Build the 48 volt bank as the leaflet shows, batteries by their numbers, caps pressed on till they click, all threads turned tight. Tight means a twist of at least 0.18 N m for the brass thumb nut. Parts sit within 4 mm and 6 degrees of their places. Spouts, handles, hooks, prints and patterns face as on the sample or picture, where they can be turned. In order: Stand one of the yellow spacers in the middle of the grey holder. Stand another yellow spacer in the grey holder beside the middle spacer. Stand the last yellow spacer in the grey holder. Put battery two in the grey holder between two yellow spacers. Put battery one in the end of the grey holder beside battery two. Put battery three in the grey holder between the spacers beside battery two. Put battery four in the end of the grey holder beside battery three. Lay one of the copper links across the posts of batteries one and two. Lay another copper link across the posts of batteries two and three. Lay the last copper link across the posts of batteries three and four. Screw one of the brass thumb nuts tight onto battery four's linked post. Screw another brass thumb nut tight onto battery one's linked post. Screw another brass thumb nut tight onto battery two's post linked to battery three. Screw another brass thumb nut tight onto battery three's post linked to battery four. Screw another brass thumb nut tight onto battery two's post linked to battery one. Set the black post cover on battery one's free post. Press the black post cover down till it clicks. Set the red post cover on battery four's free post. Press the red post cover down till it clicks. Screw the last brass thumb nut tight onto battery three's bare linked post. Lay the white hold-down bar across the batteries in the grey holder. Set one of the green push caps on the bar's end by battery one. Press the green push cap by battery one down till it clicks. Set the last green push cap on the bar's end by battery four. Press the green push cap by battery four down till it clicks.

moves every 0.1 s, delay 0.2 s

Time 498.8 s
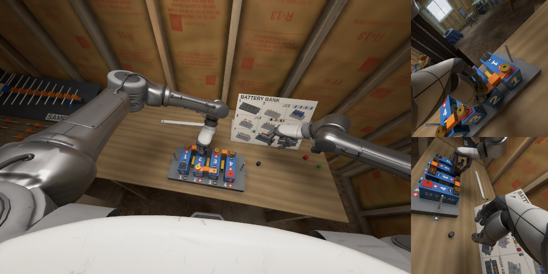C555 R581639335500600501422499563029t515528634i526573635m507573635r489544571e647567249 L493656340501600499539501592012t516465633i525431635m506442633r489454560e434564338 E505555

Lt501469486
Lt500484495i499511497m500503499
Lt500501500i500501500m501500500
Li500499500m500499500
hold
Lt500499500i500499500m500498500
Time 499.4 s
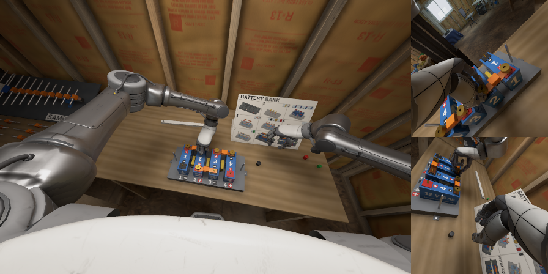C555 R581639335500600501422499563029t515528634i526573635m507573635r489544571e647567249 L493656340500600499539501592014t516467634i525431635m505442634r489454560e434564338 E505555

Lt500500499i500499500
Lt500503499i500495500m501494500r500500501
Lt499504500m501489500r500502505
Lm502488500r500501506
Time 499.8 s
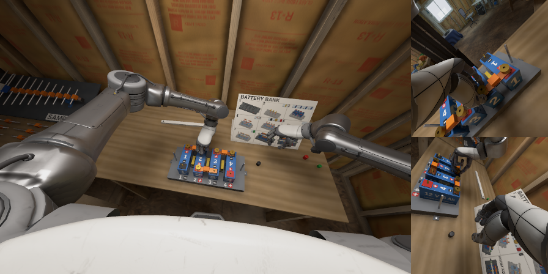C555 R581639335500600501422499563029t515528634i526573635m507573635r489544571e647567249 L492656340500600499539501592019t515469633i525429635m505438634r489454560e434564338 E505555

Li501500500m502489501r500501506
R499504498500501500500t500499500i500501500m500501500 L500495499t500500501m501497501r500501506
R497511497500502500500 L499488499501498500500i501502501m500501501r500501505
R494524495500504500500 L494482499500493500500i500502500m499503500
